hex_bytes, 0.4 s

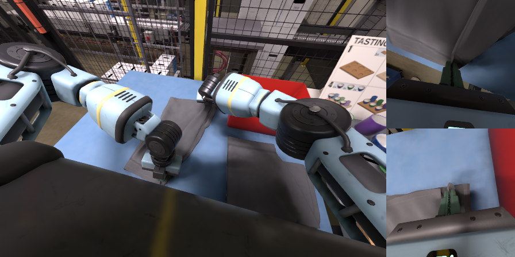R 82 475 506, 9 84 54, 99 -1 -15, 2. L -114 474 125, -21 96 -20, 97 18 -15, 3. Base. Head 14 54. Camera 504, 0 81 58, 100 0 0

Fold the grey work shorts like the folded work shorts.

800800800800800800FDB806827838800800800E36800800800800800
